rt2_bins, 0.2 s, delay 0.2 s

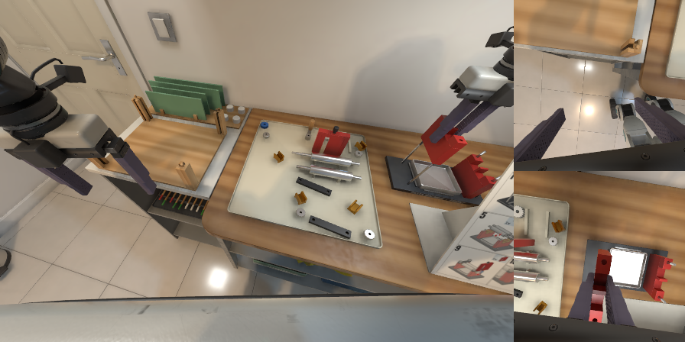R 493 -497 167, 1 -1 -100, -27 -96 1, 20. L 350 290 169, 0 0 -100, 0 -100 0, 128. Base. Camera 145 -1 490, 61 -1 -80, -2 -100 0

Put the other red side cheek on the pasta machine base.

0 127 128 122 128 128 128 255 128 128 128 128 128 128 0 128 128 128
